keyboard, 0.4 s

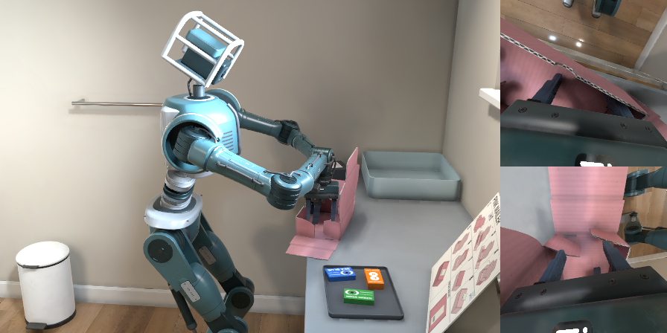R 231 721 1691, 1 100 0, -99 1 12, 69. L 230 782 1842, -9 100 1, 4 0 100, 79. Base. Camera 1599, 0 31 95, 100 0 0

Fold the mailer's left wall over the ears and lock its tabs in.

L> a22 s3 q4
